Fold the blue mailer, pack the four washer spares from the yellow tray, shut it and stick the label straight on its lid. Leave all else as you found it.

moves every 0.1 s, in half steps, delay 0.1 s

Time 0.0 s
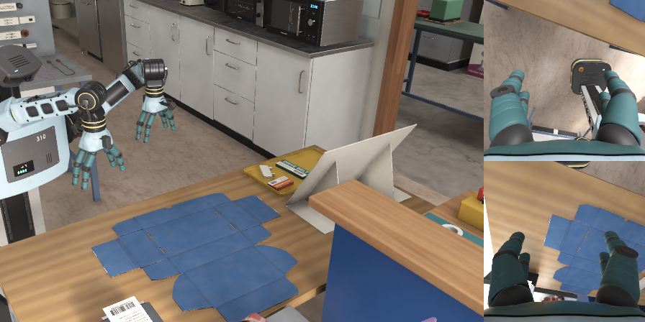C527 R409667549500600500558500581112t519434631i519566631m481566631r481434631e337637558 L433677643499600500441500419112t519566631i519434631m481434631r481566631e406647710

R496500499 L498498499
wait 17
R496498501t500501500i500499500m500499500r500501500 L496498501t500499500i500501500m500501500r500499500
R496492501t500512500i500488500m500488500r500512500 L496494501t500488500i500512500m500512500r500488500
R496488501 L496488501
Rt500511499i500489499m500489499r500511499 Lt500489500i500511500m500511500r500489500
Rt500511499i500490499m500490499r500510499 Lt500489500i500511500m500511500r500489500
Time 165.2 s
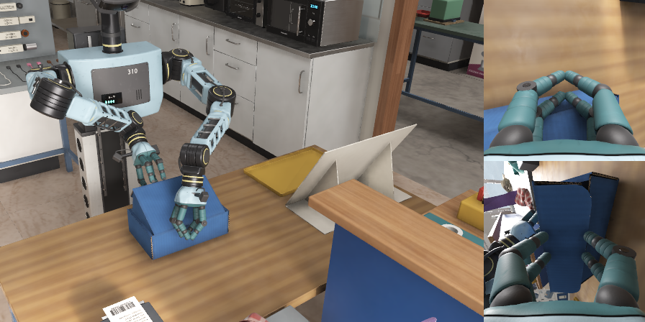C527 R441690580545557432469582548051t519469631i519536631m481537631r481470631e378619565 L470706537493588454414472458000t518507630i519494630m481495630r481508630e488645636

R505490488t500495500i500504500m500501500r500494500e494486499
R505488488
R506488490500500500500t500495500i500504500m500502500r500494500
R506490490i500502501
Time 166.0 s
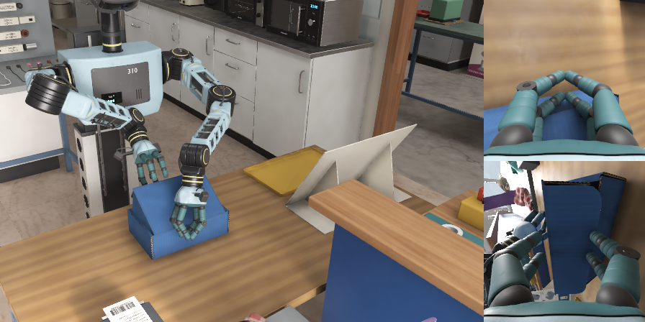C527 R443688577544560433467580550068t518460631i519545631m481544631r481460631e376616564 L470706537493588454414472458000t518507630i519494630m481495630r481508630e487645636

R514508480514500509500i500495500m500494501
R513508478515500511500i500494500m500494501
R513508478517500510500m500494500
R513508478517500512500i500495500
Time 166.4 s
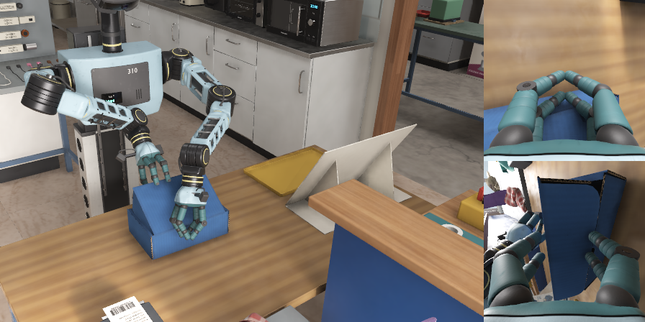C527 R445690574541566438463575555066t519460631i519542631m481542631r481460631e373616563 L470706537493588454414472458000t518507630i519494630m481495631r481508630e487645636

R513508478519500512500m500495500
R513508478519500512500i500496500m500495500
R513508478521500511500
R514514480522500513500
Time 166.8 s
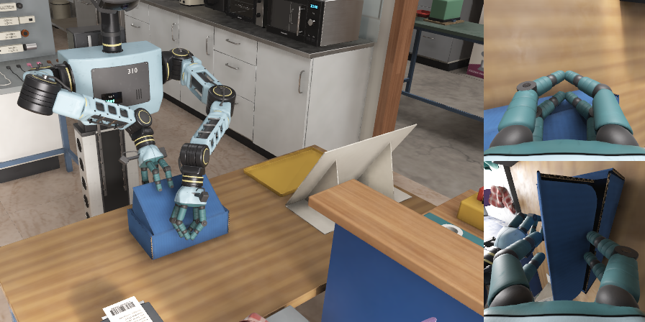C527 R446692571536575445458566562063t519460631i519540631m481540631r481460631e371616562 L470706537493588454414472458000t518507630i519494630m481495631r481508630e487645636

R512518483524500515500i500497501
R509522487527500516500
R506520490528500516500i500499501m500498500e498506499
R501516498529500518500e502508500
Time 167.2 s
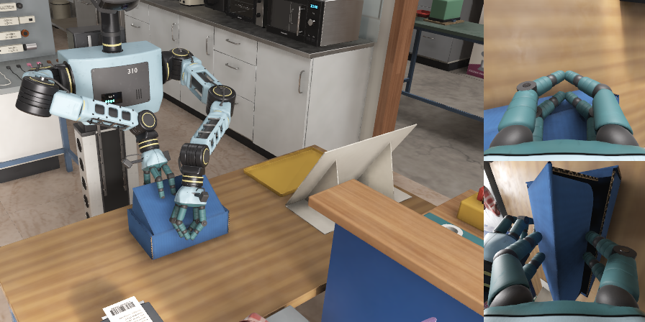C527 R448695569530584454453555570062t519460631i519538631m481538631r481460631e370618562 L470706537493588454414472458000t518507630i519494630m481495631r481508630e487645636

R497512505527500516500i500499500e502508500 L499494502
R488506519514500509500m500498500r500501500e498502499 L504468493498498500500i500504498
R481504531500500498500r500502500 L511436487500496500500
R477514534487500491500t500502500i500498499 L516410496502486501500
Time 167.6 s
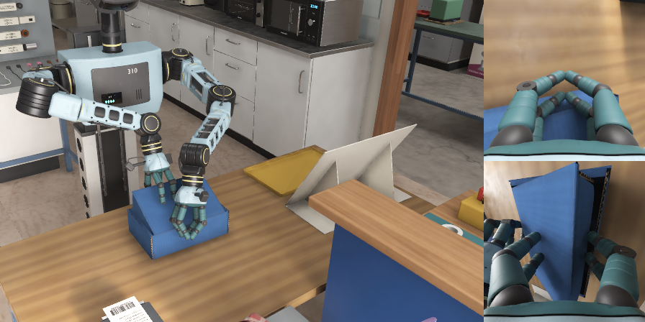C527 R448697569522591466450541576065t518458631i519540632m481540631r481458631e370618561 L470706536493588454414472458000t518507630i519494630m481495631r481508630e488645636

R479526534483500488500t500505500i500497499m500494500r500507500 L518402514505476505500i500504499r500497499
R484540527t500507500i500493499m500491499r500510500 L520424542510456508500
R489548521m500495500r500510500 L523450562515440513500
R493544512t500507499i500492499m500494499r500511499 L528474575520428516500
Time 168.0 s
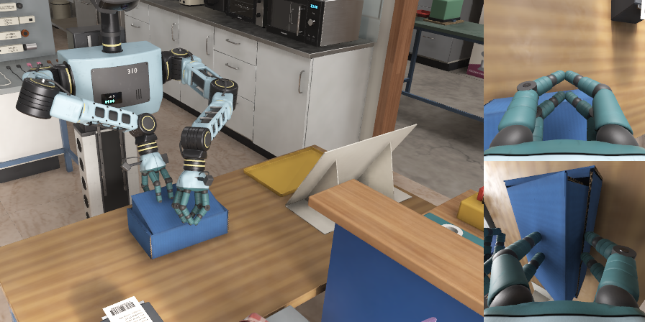C527 R445700574527587459452549573059t519461631i519536631m481534631r481461631e370619562 L472692537496589455420471448000t518507630i519494631m481495631r481508630e490638637

R494534510t500507499i500493499m500493499r500510499 L530484581521422518500
R496526507i500496500m500495500r500507500 L529490586523420517500
R497522505t500503500i500500501m500499500r500504500 L529490586523420517500
R499516502t500501501i500502501m500502501r500502500 L529492586523420517500
